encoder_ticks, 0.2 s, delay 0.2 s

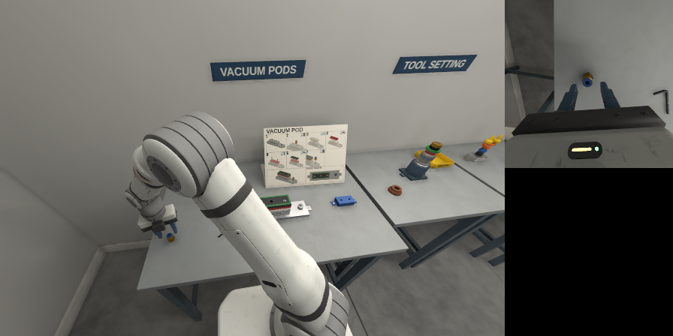R joints -51 33 105 0 42 36, 389 405 62, 0 -1 -100, 25 -97 0, 44. Torso joints 513. Base. Camera 7 138 691, 74 -11 -67, -15 -99 0
1469,2424,3248,2048,2525,2462,44,513,0,0,2048

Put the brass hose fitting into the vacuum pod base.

1469,2429,3246,2050,2518,2296,44,513,0,0,2048
